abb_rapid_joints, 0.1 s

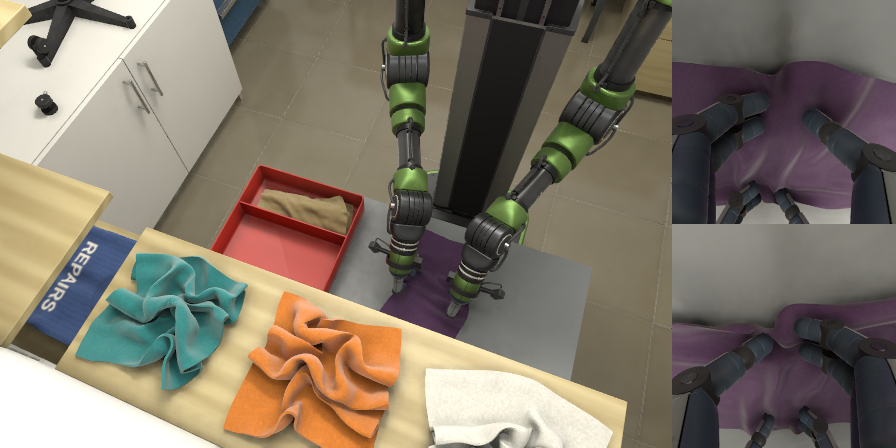R joints -21 -1 84 -14 -45 -149, 496 -68 16, 0 10 -99, -100 3 0, 18, tips 0 -18 144, 12 16 144, -12 19 146. L joints -22 1 82 -13 -44 -152, 507 55 18, 1 -10 -99, 100 -3 1, 28, tips 0 24 146, 12 -20 146, -12 -23 147. Torso joints 748. Base. Camera 968 38 1183, -42 -24 -88, -38 92 -8
T_ROB_R: MoveAbsJ [-20.9,-0.8,84.3,-14.2,-45.3,-148.7], vmax, fine, tool0;
T_ROB_R: g_MoveTo 18.2;
T_ROB_R: Set_thumb [0.0,-17.6,143.8];
T_ROB_R: Set_index [11.5,16.3,144.4];
T_ROB_R: Set_middle [-11.5,19.0,145.8];
T_ROB_L: MoveAbsJ [-21.7,1.2,82.2,-12.6,-43.9,-151.8], vmax, fine, tool0;
T_ROB_L: g_MoveTo 28.1;
T_ROB_L: Set_thumb [0.0,23.7,145.8];
T_ROB_L: Set_index [11.5,-20.4,145.7];
T_ROB_L: Set_middle [-11.5,-22.6,146.9];
Set_torso [748.2];
Set_base [0.0,0.0,0.0];

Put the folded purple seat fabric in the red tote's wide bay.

T_ROB_R: MoveAbsJ [-20.9,-0.8,84.0,-14.1,-45.0,-148.7], vmax, fine, tool0;
T_ROB_R: g_MoveTo 26.6;
T_ROB_R: Set_thumb [0.0,-22.0,145.6];
T_ROB_R: Set_index [11.5,21.8,147.0];
T_ROB_R: Set_middle [-11.5,20.2,146.5];
T_ROB_L: MoveAbsJ [-21.7,1.2,81.8,-12.6,-43.6,-151.7], vmax, fine, tool0;
T_ROB_L: g_MoveTo 8.6;
T_ROB_L: Set_thumb [0.0,10.0,140.6];
T_ROB_L: Set_index [11.5,-11.8,143.1];
T_ROB_L: Set_middle [-11.5,-11.5,143.2];
Set_base [0.1,0.0,0.0];
